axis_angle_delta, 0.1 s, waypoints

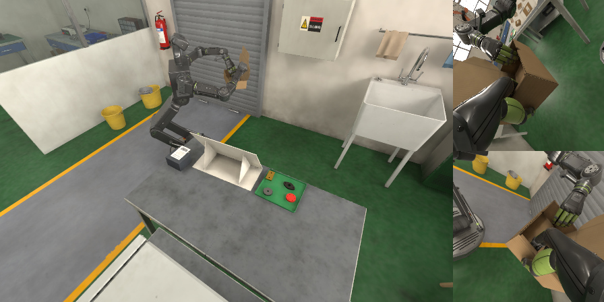R 478 -56 960, 1 -2 -100, -26 97 -2, 4, tips 16 38 124, 19 59 125, 5 55 125, -13 51 121, -28 54 110. L 499 182 954, 35 -5 -94, 3 100 -4, 4, tips 15 -38 124, 22 -57 125, 4 -58 125, -12 -59 121, -27 -61 109. Base. Camera 88 -1776 1825, 12 72 -69, 98 -19 -3

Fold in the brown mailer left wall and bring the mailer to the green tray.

right position: 0.0 -0.1 0.0; rotation: -0.84 -0.38 -0.39 0.1; gripper: 0.0; thumb: -0.1 2.1 -0.9; index: 0.0 -1.0 -0.3; middle: 0.0 -0.8 -0.5; ring: 0.0 -0.3 -0.1; little: 0.0 0.0 0.0
left position: 0.0 0.0 0.0; rotation: 0.70 0.69 0.16 0.4; gripper: 0.0; thumb: -0.2 -1.7 -0.6; index: -0.2 1.3 -0.5; middle: 0.0 0.3 -0.1; ring: 0.0 0.2 -0.1; little: 0.0 -0.1 0.0
base: 10.1 -0.6 -7.0
